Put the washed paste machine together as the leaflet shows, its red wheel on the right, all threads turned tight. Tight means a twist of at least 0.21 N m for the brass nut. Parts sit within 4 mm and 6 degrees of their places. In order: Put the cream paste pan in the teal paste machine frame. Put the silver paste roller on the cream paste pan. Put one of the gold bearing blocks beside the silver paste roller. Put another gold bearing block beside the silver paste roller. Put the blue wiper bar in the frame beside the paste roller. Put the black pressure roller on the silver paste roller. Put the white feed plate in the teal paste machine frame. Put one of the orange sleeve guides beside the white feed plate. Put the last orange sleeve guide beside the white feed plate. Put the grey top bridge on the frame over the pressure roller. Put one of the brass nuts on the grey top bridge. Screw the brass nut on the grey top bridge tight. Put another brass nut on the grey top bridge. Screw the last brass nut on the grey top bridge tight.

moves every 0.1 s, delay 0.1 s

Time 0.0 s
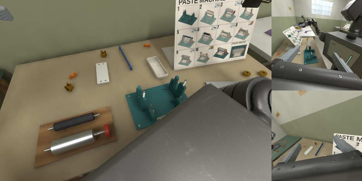C555 R552527362415516551553512584110e640564297 L445526294598518506504515401110e360559244

hold
R500498500 L500498500
R500493500e500493500 L500493500e500493500
R500486500e500486499 L500487500e500486500
R500479499e500479499 L500480499e500480499
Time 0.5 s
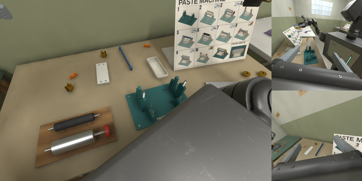C555 R552527362415516551553512584110e640565297 L445525294598518506504515401110e360559244

R500475499e500476501 L500475499e500476500
R500472500e500474504 L500472499e500474501
R500475500e500477503 L500475500e500476501
R500480500e500480501 L500480500e500480500
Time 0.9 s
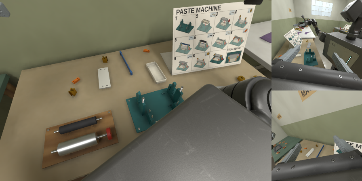C555 R552525362415516551553512584110e640564298 L445524294598518506504515401110e360559244

R500481500e500481500 L500481500e500481500
R499481500e500481500 L500481500e500481500
R499481500e500481499 L500481500e500481500
R500481500e500480499 L500481500e500481500
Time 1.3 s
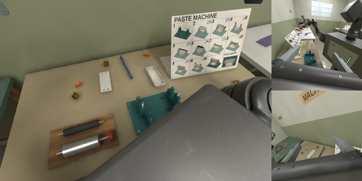C555 R552525362415516551553512584110e640564298 L445524294598518506504515401110e360558244

R500480500e500480499 L500480500e500480500
R500478499e500479500 L500478500e500479500
R500480499e500481500 L500481500e500481500
R500481500e500482500 L500481500e501481499
